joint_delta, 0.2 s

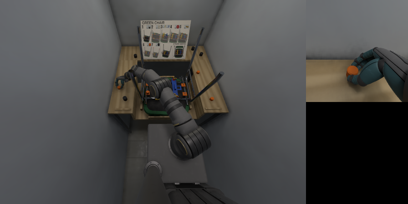R joints -27 75 8 47 54 46 -54, 502 431 162, -40 33 -85, 55 83 7, 20, tips 12 22 105, 20 56 106, 5 54 105. Torso joints 501. Base. Head 0 62. Camera 4 159 834, 47 0 -88, 0 -100 0

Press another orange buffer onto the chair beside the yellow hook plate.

R538420494587520512476485t501513497i499491498m500495498
